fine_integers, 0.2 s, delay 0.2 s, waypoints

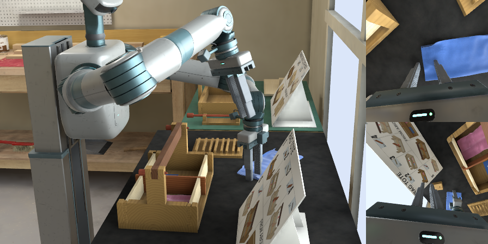R 561 -297 1144, 31 0 -95, -67 71 -22, 18. L 578 -4 833, 2 3 -100, 50 87 3, 47. Base. Camera 597 -1639 1559, -15 94 -31, 99 15 -3
56124,-29710,114371,-10927,26297,-1747,1788,57779,-425,83316,8030,30244,496,4719,0,0,0

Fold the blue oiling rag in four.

56217,-29732,114303,-10981,26286,-1729,1788,58077,118,82911,8032,30243,516,2934,-28,9,-4
